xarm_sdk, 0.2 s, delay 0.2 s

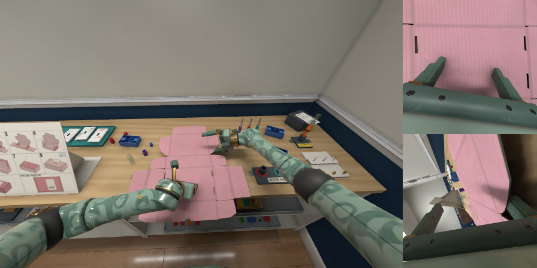R 621 -54 67, 21 91 -35, -7 -34 -94, 110. L 426 60 22, 56 -13 -82, -23 -97 0, 90. Base. Head -2 43. Camera 152 -3 572, 73 -3 -68, -3 -100 0
right.set_servo_cartesian([621.1, -53.7, 66.5, -110.5, -0.4, -12.6])
right.set_gripper_position(849)
left.set_servo_cartesian([426.3, 59.8, 22.0, 179.9, -35.0, -13.5])
left.set_gripper_position(696)
base.move(0.0, 0.0, 0.0)
head.move(-2.0, 43.1)

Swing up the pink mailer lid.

right.set_servo_cartesian([621.0, -53.6, 66.7, -110.5, -0.4, -12.6])
right.set_gripper_position(846)
left.set_servo_cartesian([426.3, 59.8, 12.8, 180.0, -35.0, -13.6])
head.move(-1.8, 43.1)
